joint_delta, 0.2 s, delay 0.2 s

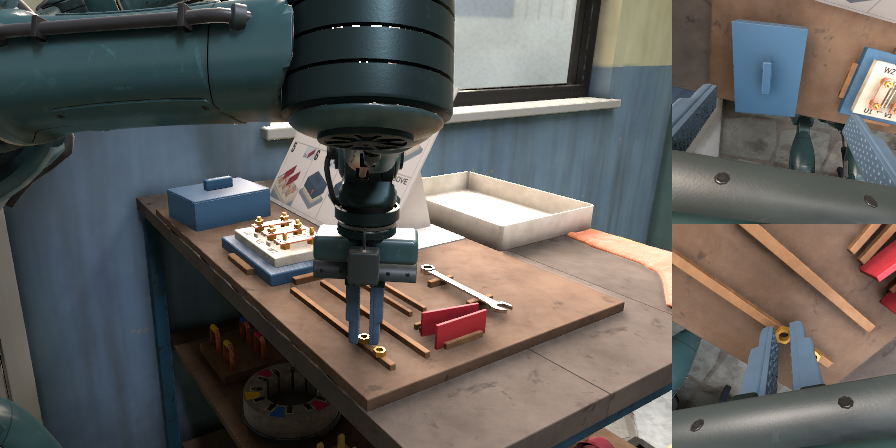R joints 100 52 -117 112 -91 70 7, 417 -233 36, 0 0 -100, 78 -63 0, 12. L joints 108 52 -89 83 -81 106 -147, 498 321 266, 0 0 -100, 0 -100 0, 110. Torso joints 387. Base. Camera 79 -711 355, 50 81 -31, 85 -53 0

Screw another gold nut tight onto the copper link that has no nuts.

R552504504513544532448497 L501500500499500501500500 B500500500
